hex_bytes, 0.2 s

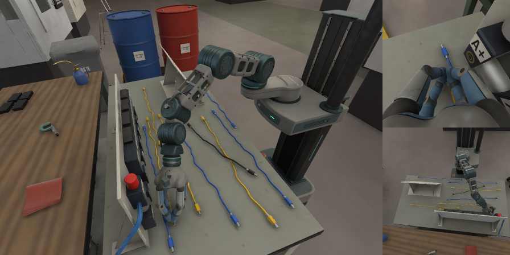R -99 599 277, -5 76 -65, -68 45 58, 0, tips 0 -9 158, 9 0 158, 0 9 158, -8 0 157. Base. Camera 632, -4 65 76, 100 6 0

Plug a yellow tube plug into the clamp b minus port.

7BB7D57EF7B084887DFFF800800800800800800800800800800800800800800800
